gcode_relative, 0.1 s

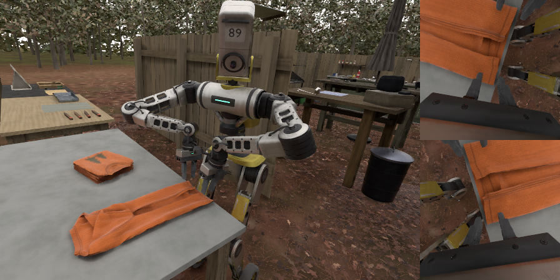R 237 -70 831, 17 13 -98, 95 -29 12, 36. L 275 65 835, 8 -19 -98, -97 20 -12, 33. Base. Camera 931 517 1347, -77 -53 -35, -59 81 6

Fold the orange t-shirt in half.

T1 G91 G1 X0.8 Y0.3 Z-6.2 A0.0 B0.0 C0.2 S35.8
T2 G91 G1 X-0.3 Y-0.3 Z-7.0 A0.0 B0.0 C-0.3 S32.9
